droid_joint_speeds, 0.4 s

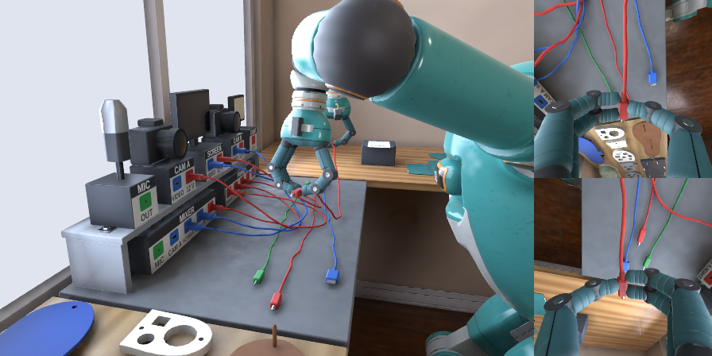R joints 136 87 -92 126 103 -94 48, 426 -271 131, 5 -19 -98, 96 29 -1, 7, tips 0 -13 129, 12 11 131, -12 11 131. L joints 129 74 -80 123 104 -97 59, 430 193 133, 6 18 -98, -95 31 0, 7, tips 0 13 129, 12 -11 130, -12 -11 130. Torso joints 358. Base. Camera 308 833 346, 26 -93 -27, -96 -27 -1

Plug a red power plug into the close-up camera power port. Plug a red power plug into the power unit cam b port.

[-0.02, -0.13, 0.11, 0.01, -0.06, 0.06, -0.53, 1.00, 0.000, 0.000, 0.000, 0.000, 0.000, 0.000, 0.000, 0.000, 0.000, -0.02, -0.10, 0.09, -0.05, -0.08, 0.01, -0.62, 1.00, 0.000, 0.000, 0.000, 0.000, 0.000, 0.000, 0.000, 0.000, 0.000, 0.000, 0.000, 0.000, 0.000]
